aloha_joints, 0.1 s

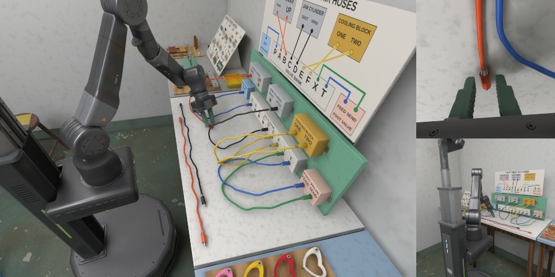R joints -29 43 97 -34 49 123, 539 92 825, 15 -41 -90, 94 35 0, 25. Torso joints 380. Base. Camera 278 -635 1439, 24 70 -68, 94 -33 0
[-0.501, 0.744, 1.699, -0.602, 0.861, 2.146, 0.22, 0.380, 0.000, 0.000, 0.000]

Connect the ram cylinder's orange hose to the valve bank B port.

[-0.494, 0.755, 1.702, -0.612, 0.846, 2.153, 0.22, 0.380, 0.000, 0.000, 0.000]
